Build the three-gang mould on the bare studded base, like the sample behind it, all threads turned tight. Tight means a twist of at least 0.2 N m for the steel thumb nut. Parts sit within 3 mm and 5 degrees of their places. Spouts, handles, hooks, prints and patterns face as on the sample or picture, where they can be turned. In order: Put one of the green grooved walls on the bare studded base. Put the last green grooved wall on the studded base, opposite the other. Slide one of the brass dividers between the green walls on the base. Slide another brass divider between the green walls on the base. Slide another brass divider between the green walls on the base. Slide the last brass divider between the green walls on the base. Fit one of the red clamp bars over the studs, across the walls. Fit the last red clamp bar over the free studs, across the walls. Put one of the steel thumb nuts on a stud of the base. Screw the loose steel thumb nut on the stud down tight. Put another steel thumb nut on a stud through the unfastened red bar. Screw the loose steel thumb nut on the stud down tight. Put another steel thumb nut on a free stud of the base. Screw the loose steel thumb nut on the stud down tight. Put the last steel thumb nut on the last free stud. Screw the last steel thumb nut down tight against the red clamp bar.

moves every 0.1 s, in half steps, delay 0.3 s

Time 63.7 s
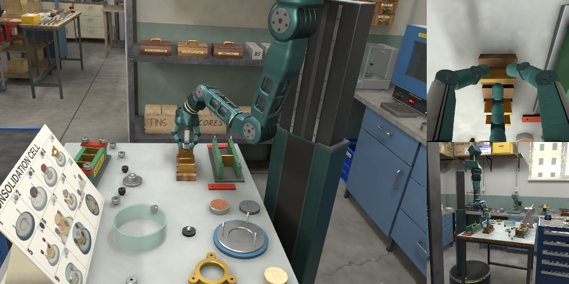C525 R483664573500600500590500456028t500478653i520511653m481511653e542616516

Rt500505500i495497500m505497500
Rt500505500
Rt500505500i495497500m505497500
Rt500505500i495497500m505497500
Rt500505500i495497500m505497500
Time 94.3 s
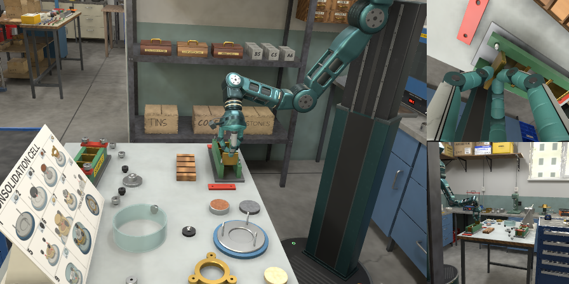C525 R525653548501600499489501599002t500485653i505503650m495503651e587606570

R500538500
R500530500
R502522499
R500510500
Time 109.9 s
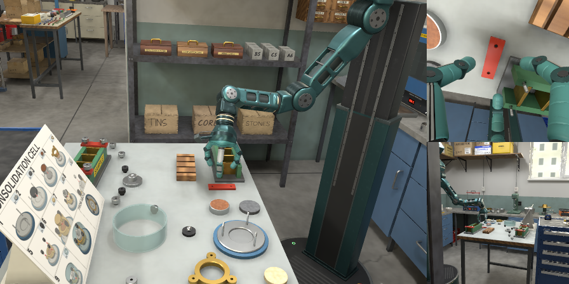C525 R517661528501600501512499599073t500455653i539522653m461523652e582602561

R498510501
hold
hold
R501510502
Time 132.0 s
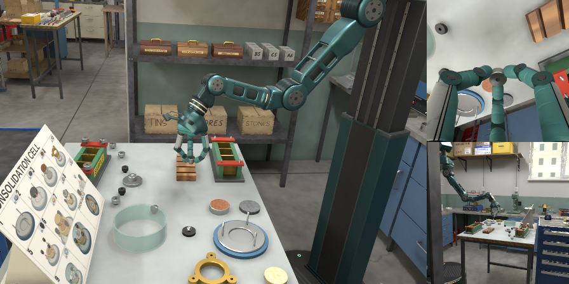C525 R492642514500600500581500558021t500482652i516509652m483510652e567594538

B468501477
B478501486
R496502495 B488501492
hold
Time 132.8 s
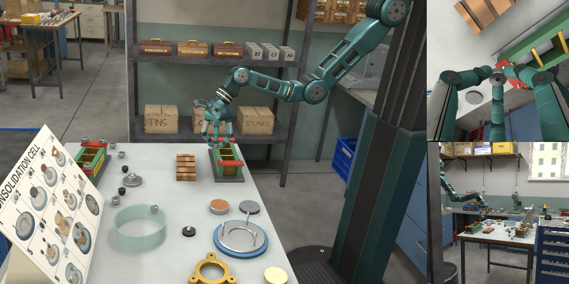C525 R510642541500600500588500548021t500482652i516509652m483510652e591594558

hold
hold
hold
hold
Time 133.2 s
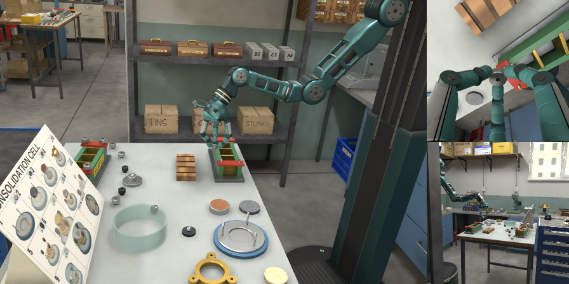C525 R510642541500600501588500548021t500482652i516509652m483510652e590594557

R518506501500490500500 B500500500
R538512501500482500500
R538524501500482500500
R526532500499488498500
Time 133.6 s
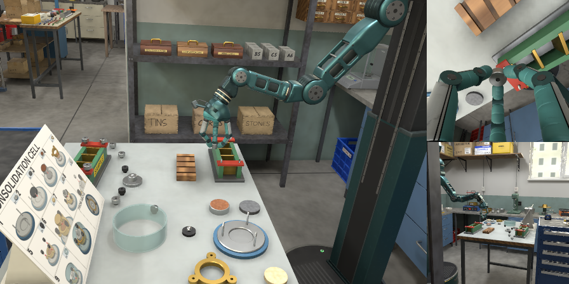C525 R510642541500600501587500548021t500482652i516509652m483510652e590594558

R510536500499494498500
R502534499
R497520500
hold
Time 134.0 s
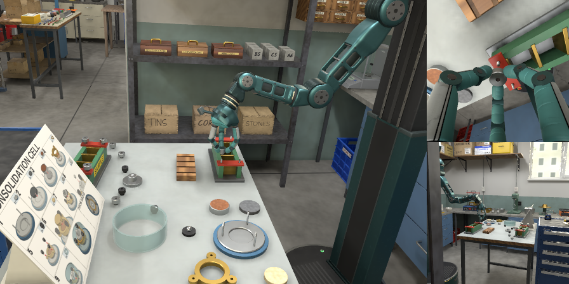C525 R517648541500600500582500558021t500482652i516509652m483510652e596597559

hold
R503498500
hold
R501508502
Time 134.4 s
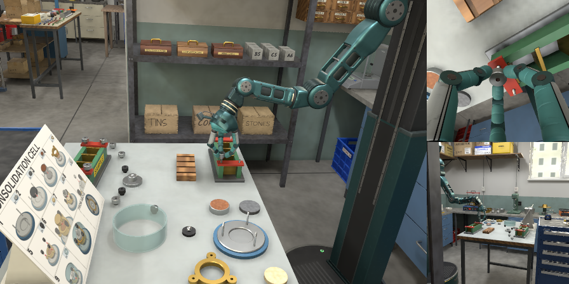C525 R517652541501600500581499558021t500482652i516509652m483510652e596598559

R501516502500500503500
R501518502
R501516502
R501510502
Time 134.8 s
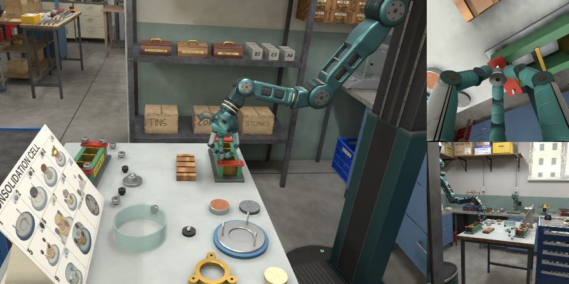C525 R517653541500600500581500558021t500482652i516509652m483510652e596598559

hold
hold
Rt500506497i493496497m506496497
Rt500501500i499500500m501500500
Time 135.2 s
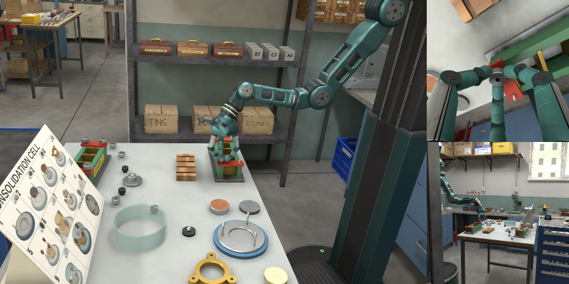C525 R517655542499600500581501558021t500482652i516509652m483510652e597598559

Rt500499500i501500500m499500500
Rt500499500i501501500m499501500
Rt500498500i502501500m498501500
Rt500498500i502501500m497501500
Rt500494499i506503499m495503500
Rm497502500
Rt500497500i504502500
hold
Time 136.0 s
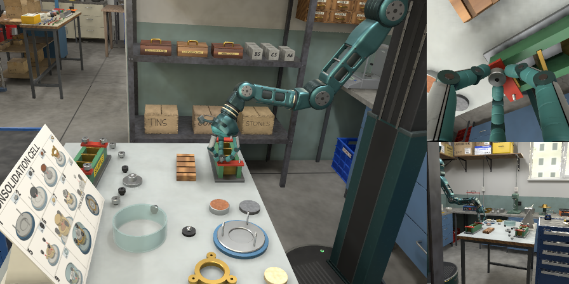C525 R517656542499600500581501558027t500478653i518510653m480511652e597598559

hold
hold
R499498498503476498500
R499496498508434491500
R499498498514404489500
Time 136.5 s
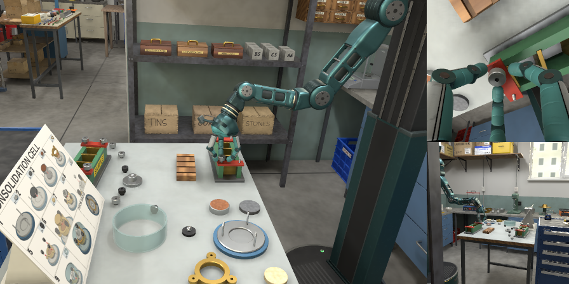C525 R517656542499600500581501558036t500474653i523513652m477513652e597598559

R498498497517394489500
R499500496518394494500
R501498494519392498500
R505500496516392501500
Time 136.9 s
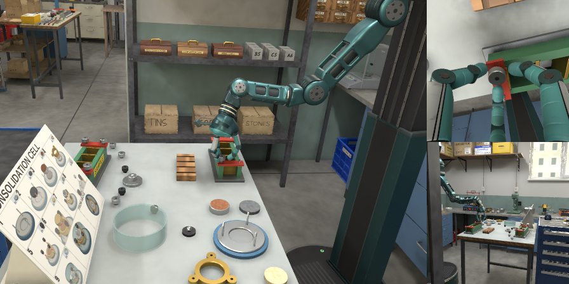C525 R517655542503600507552493585036t500474653i523513652m477513652e590594559

R503498500508392501500
R501500502503392500500
R501500502500394500500
R501500502500392500500
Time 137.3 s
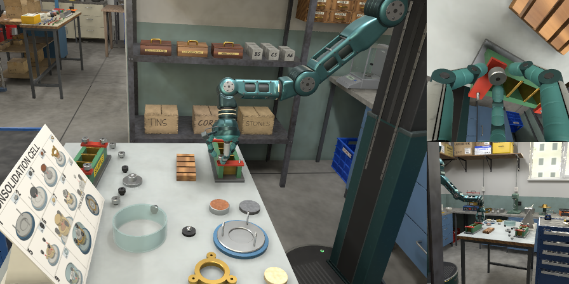C525 R517655541495598520477480595036t500474653i523513652m477513652e581585556

R500500503500392500500
R501498502500392500500
R501498502500394500500
R498500501502394499500
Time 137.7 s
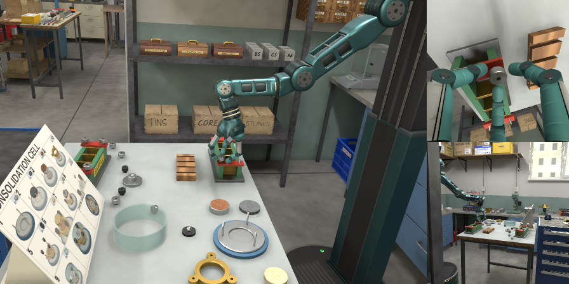C525 R517655542481598511416478550036t500474653i523513652m477513652e577581554

R498500501502392499500
R498500501500392500500
R498500501501394502500
R500500500501392502500
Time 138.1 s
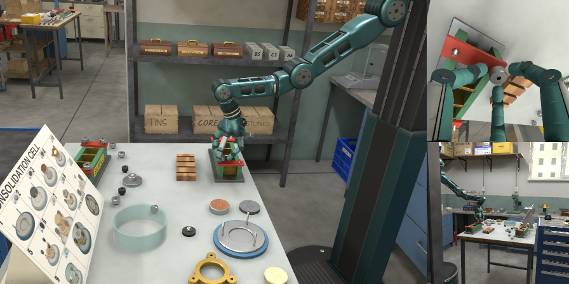C525 R517655542479598495405479477036t500474653i523513652m477513652e575579552

R500500500501392502500
R500500500502392499500
R497500500502392499500
R497500500501394502500
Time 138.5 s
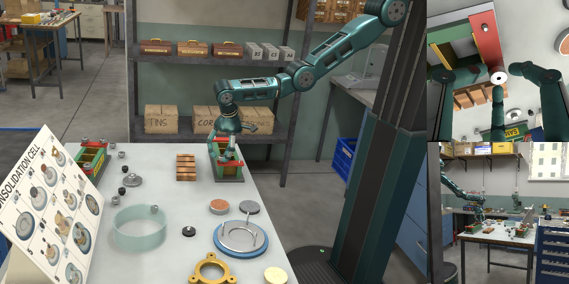C525 R517655542489598482450478416036t500474653i523513652m477513652e578581551

R499500498501394502500
R499500498501392502500
R499500498500392500500
R500500500500394500500t500505500i496498500m503498501
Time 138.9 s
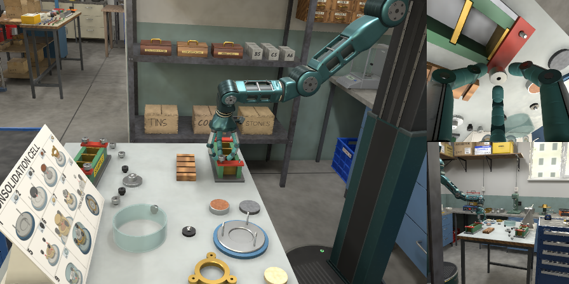C525 R517655542505598479524479405036t500474653i523513652m477513652e582586551

R499500498500394500500
R499500498501416502500t500505500i496497500m504498500
R498500501501458502500t500503499i497498499m504498499
R501502502500488500500t500510496i488493494m513493494
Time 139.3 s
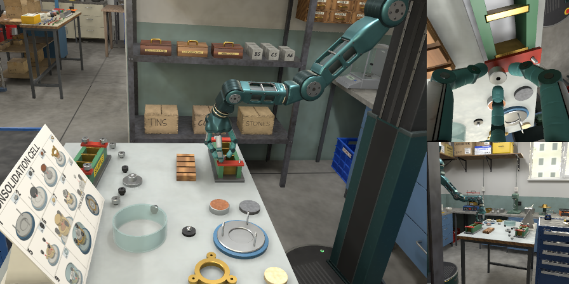C525 R517655541518598489584479450035t500475653i522513653m478513652e586589552

Rt500502499i497499499m503498499
Rt500505498i494496497m507496497
Rt500509496i489494495m512493494
Rt500510496i487493494m513492493
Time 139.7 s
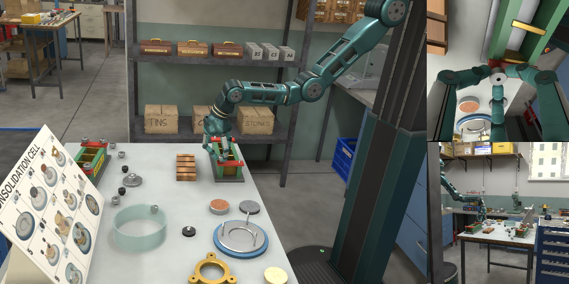C525 R517655542520598497597480486024t500480652i518510652m482510652e587590553

R504500502
R506498501t500507497i491495496m510494495
hold
hold
R504500502499550498500t500509496i489494495m512493494
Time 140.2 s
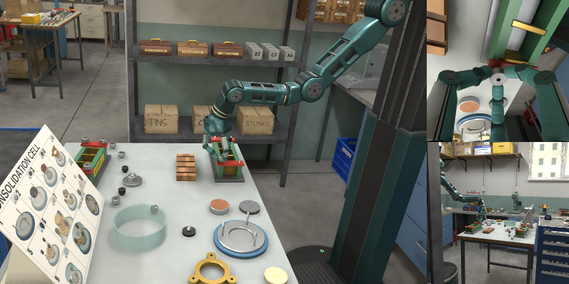C525 R517655542520598497597480485022t500481652i517510651m482510652e587591553

R505500504499598498500
R507500502500620500500
R507500502502622499500
R506500501499622498500
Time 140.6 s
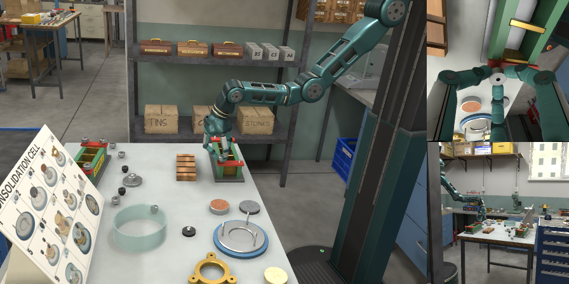C525 R517655542520598494594480473022t500481652i516509651m483510652e587590553

R506500501499622498500
R506500501500622497500
R504500499500622497500
R504500499499622498500
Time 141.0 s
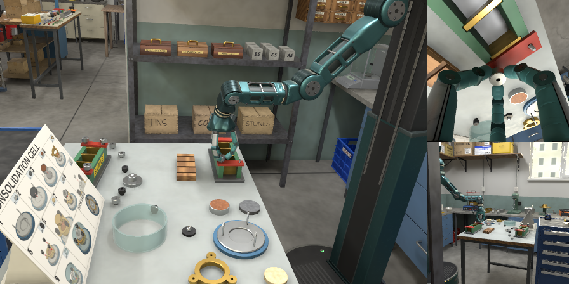C525 R517655542508598480540479411022t500481652i516509651m483510652e584588551

R504498499500620500500
R503498498500620500500
R502500499499620498500
R502500499499620498500
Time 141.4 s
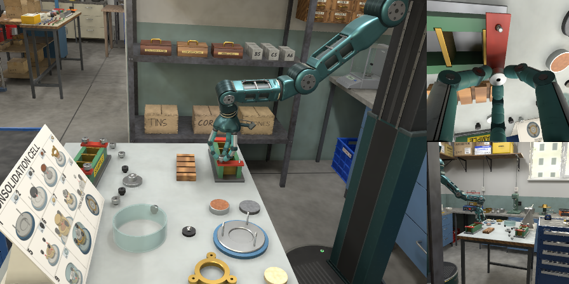C525 R517655542490598481455478413022t500481651i516509651m482510652e579583551

R500498497500620500500
R499500498498620501500t500507497m511493494
R500500500498622501500i490494495m511493494
R498498501498622501500m511493494
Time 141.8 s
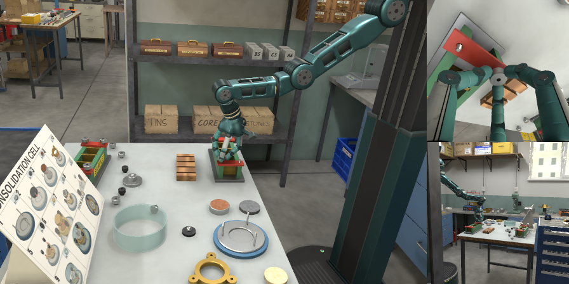C525 R518655541479598496405479479022t500482651i517510652m482510652e576579552

R498500501498620501500
R498500501498622501500i488494494m511493495
R497500502498622501500
R498500504498622501500
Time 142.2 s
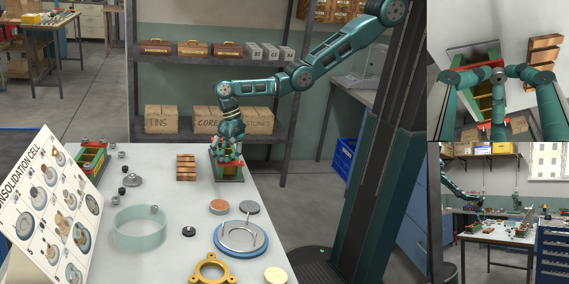C525 R518655541483598513423479560022t500482651i517510652m483510651e578582554

R498500504501622502500
R498500504501622502500t500508497m509494495
R498500504500622503500
R499500506500622503500
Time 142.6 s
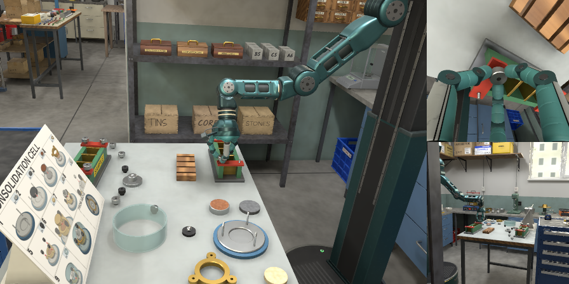C525 R517655541500598521497479598022t500481652i517510652m484509652e582586556

R499500506501614502500t500506498i492495496m506496497
R501500504501574502500t500502499i497498499m502499499
R502500503502524503500t500500499i501500500m499500500
R504500502504458502500t500499500i501501500m499501500
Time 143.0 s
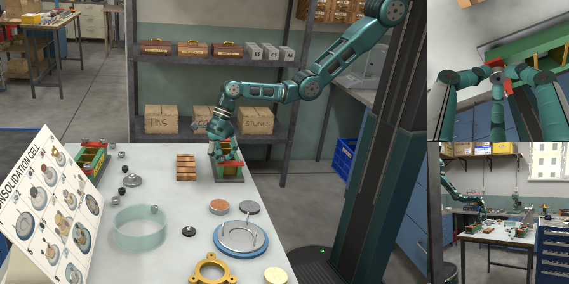C525 R517655541516598513574479564022t500480652i517510652m484509651e586590555

R503500500504406502500t500499500i502501500m498501500
R503500500501382502500t500499500i502501500m498501500
R500500500501376502500t500498499i504502500m497502500
R500500500501378502500t500498499
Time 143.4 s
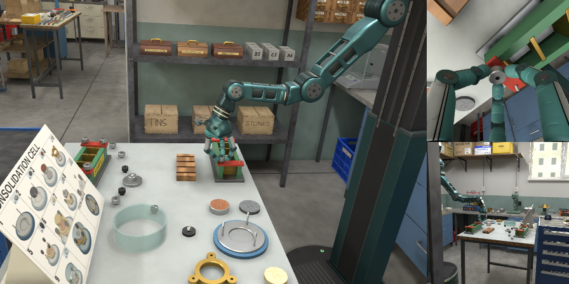C525 R517655541518598509585479548025t500478652i518510652m483510652e587591555

R500498500500378500500i502501500
R501500502500380500500t500499500m498501500
R501500502500380500500i501500500m498501500
R501500502500378500500t500499501m498501501
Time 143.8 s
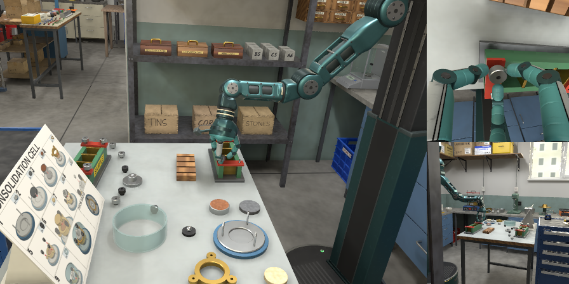C525 R518655541504598521518479596031t500475652i521512652m480511652e584588556

R501498502500378500500
R501498502500380500500
R501500502502380499500
R498500501503380500500
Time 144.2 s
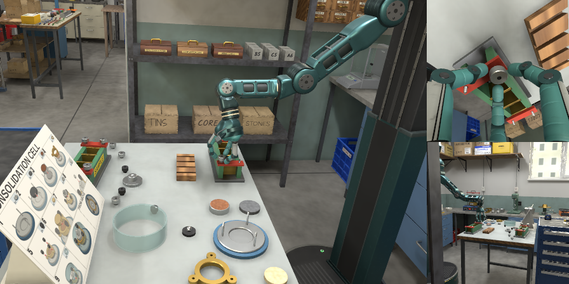C525 R518655542486598516437479575034t500474652i522513652m478513652e579583555

R500500500500378500500
R500498500500378500500
R500498503502378499500
R500500503503380500500
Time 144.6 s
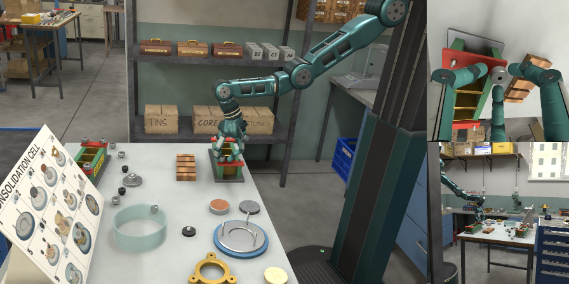C525 R518655542478598500402478499036t500474653i522513652m477513653e576580553

R498500501501380502500
R497502500500380500500
R497500500502378499500
R500500500503378500500
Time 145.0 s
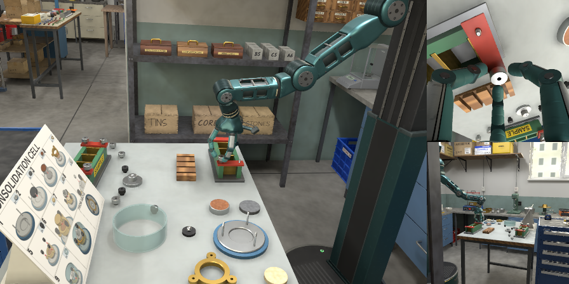C525 R517655542486598483439479424036t500474653i523513652m477513653e578581551

R499500498501380502500
R499500498501380502500
R499500498500380500500t500503500i498499501m503498500
R499500498500380500500t500505500i496498501m505497500
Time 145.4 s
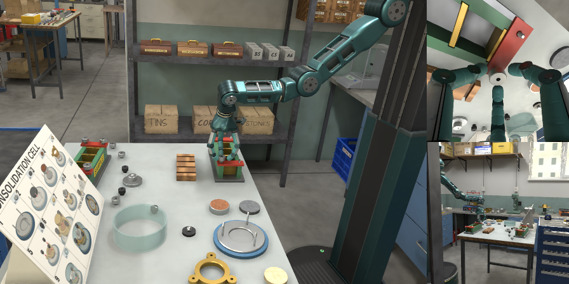C525 R517655542504598479521479405036t500474653i523513652m477513653e582586551

R499500498501388502500t500505500i496498500
R498500501500428503500t500503499i496498498m504498498
R501502502500472500500t500509496i488493494m511493494
Rt500510495i487493493m512493493
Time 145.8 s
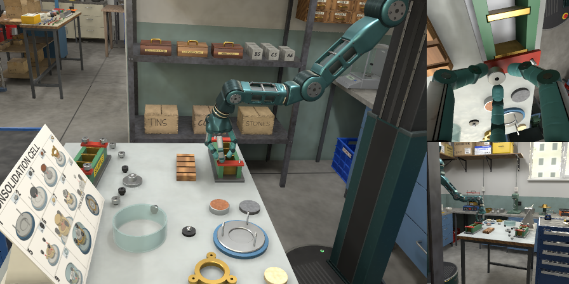C525 R517655541519598490587479456031t500476653i521512653m480512653e586590553

R501500502500500500500i491495495
R501498502t500510496i490494495m513493494
Ri488493494m514492493
R501498502500508500500t500511495i488493493m515491492
